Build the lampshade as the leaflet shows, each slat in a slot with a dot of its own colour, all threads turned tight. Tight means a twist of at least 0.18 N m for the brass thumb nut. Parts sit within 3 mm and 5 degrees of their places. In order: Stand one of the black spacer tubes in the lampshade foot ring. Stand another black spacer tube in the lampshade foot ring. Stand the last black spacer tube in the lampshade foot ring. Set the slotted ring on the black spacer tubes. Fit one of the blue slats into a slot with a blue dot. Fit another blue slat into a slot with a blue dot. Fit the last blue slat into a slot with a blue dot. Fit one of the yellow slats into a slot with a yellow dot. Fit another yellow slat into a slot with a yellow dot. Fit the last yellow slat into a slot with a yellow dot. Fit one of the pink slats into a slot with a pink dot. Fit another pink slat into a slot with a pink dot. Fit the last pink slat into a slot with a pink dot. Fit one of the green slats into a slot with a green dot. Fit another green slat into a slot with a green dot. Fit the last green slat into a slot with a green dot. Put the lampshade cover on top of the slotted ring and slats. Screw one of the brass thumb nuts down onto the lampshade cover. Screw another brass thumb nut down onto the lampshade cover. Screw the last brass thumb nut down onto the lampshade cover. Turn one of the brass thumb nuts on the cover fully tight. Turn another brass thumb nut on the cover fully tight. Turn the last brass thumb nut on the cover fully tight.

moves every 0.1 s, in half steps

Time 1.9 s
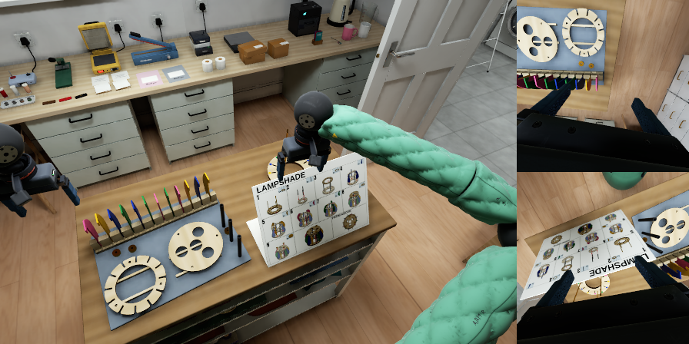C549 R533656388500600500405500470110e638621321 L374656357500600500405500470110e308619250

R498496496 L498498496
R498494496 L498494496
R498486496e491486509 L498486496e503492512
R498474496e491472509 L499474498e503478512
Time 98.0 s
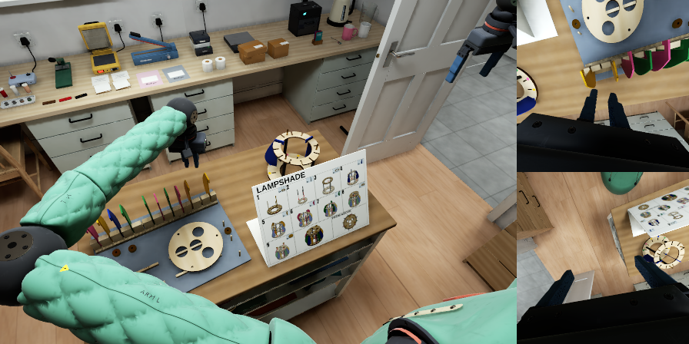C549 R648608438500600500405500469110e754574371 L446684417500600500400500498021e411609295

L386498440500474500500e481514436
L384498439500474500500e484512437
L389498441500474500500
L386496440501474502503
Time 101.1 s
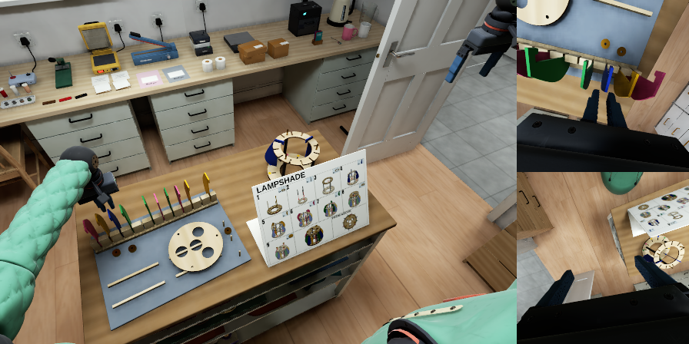C549 R647608438500600500405500469110e754574372 L385702386500600501412500452015e405620262

L503552497e501508530
L504538498
L502520499
L504508498
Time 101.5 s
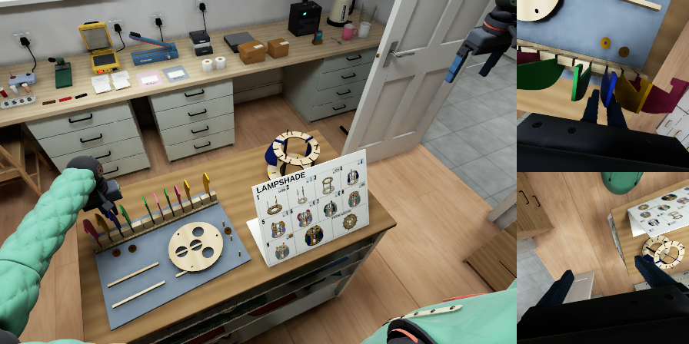C549 R647608438500600500405500469110e754574372 L385709386500600501412500452015e405621264

L504500498500500500497
hold
L502496499500500500485
hold
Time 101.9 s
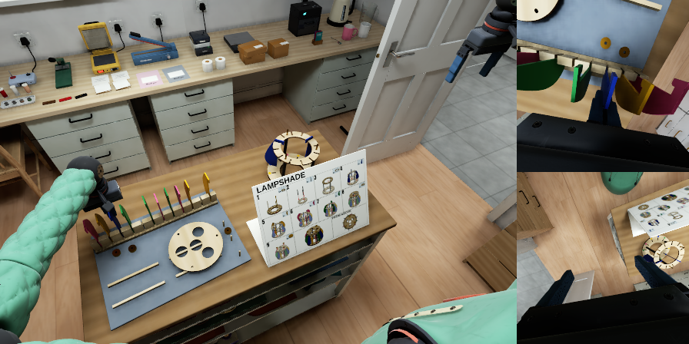C549 R647607438500600500405500469110e754574372 L385710386500600501412500452003e405621264

hold
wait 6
R507496497
hold
hold
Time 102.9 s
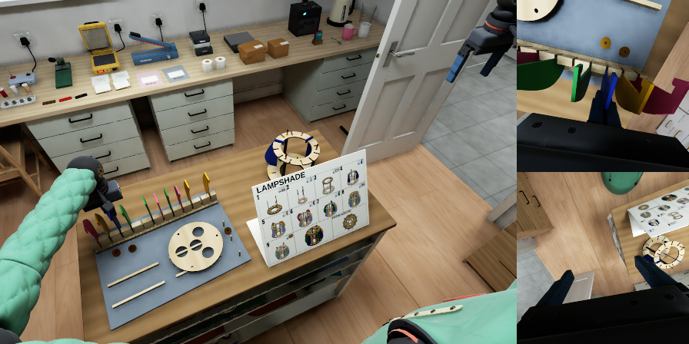C549 R648607438500600500405500469110e754574371 L385710386500600501412500452003e405621264

R505498497
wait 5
L503474497
L503448497
L504422498
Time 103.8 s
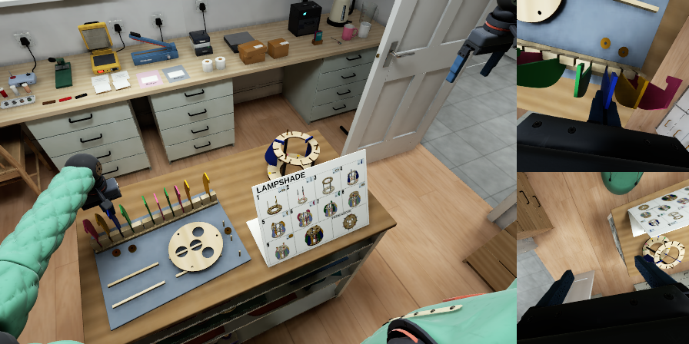C549 R648607438500600500405500469110e754574371 L385705386500600501412500452003e405620263

L502406499
L502390499e502474508
L502378499e502468510
L503370501e503466512
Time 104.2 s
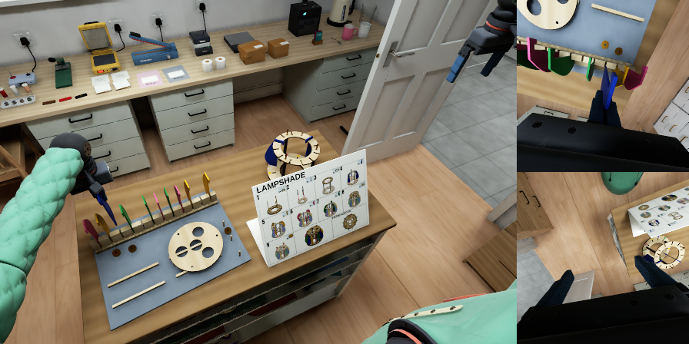C549 R648607438500600500405500469110e754574371 L385685386500600501412501452003e405616260

L504366500
L520374504498508501500
L537396509500518500500
L566432520503538501500
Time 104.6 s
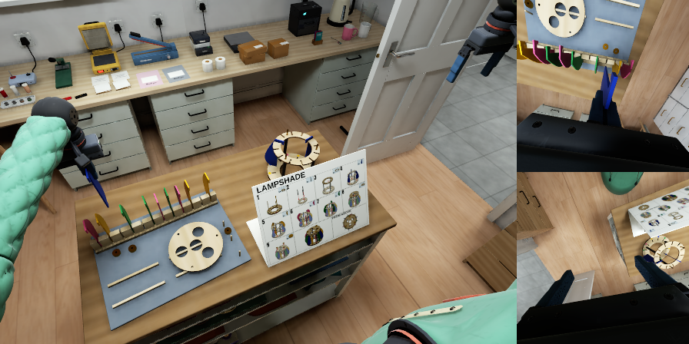C549 R648607438500600500405500469110e754574371 L388660387500600501410500457003e406611260

L590468527503556501500e503482531
L607490532503568501500e503486536
L617494534504572500500e504486542
L619500533504572498500e505490548
